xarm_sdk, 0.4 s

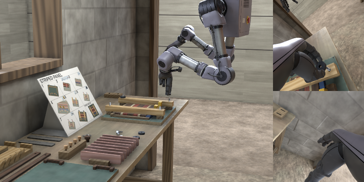R 480 -339 237, 0 0 -100, 100 0 0, 96, tips 15 -12 123, 26 105 124, 5 106 125, -16 106 122, -40 102 103. L 282 176 118, 1 0 -100, -34 94 -1, 23, tips 15 -29 124, 22 -67 125, 5 -66 125, -12 -43 56, -28 -40 51. Base. Camera -630 2303 597, 46 -87 -20, -88 -47 1
right.set_servo_cartesian([479.9, -339.3, 236.8, 180.0, 0.0, 90.0])
right.set_gripper_position(850)
right.move_thumb(15.0, -12.1, 123.1)
right.move_index(25.9, 105.5, 124.4)
right.move_middle(5.0, 106.3, 125.3)
right.move_ring(-16.1, 106.2, 121.7)
right.move_little(-39.7, 102.0, 103.2)
left.set_servo_cartesian([282.4, 176.1, 117.5, -179.6, 0.4, -160.1])
left.set_gripper_position(202)
left.move_thumb(14.6, -28.8, 124.3)
left.move_index(22.3, -67.3, 125.3)
left.move_middle(5.0, -65.9, 125.5)
left.move_ring(-11.8, -42.7, 55.7)
left.move_little(-27.8, -40.4, 50.8)
base.move(0.0, 0.0, 0.0)

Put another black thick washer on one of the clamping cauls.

right.set_servo_cartesian([479.7, -339.4, 236.8, 180.0, 0.0, 90.0])
right.move_thumb(15.0, -12.0, 123.1)
right.move_index(25.9, 105.4, 124.4)
right.move_ring(-16.1, 106.2, 121.8)
left.set_servo_cartesian([274.3, 175.5, 104.0, -179.6, 0.4, -160.1])
left.set_gripper_position(73)
left.move_thumb(18.6, -49.8, 117.3)
left.move_index(21.3, -55.3, 121.3)
left.move_middle(5.0, -54.2, 121.5)
left.move_ring(-11.7, -42.8, 55.6)
left.move_little(-27.4, -39.7, 51.5)
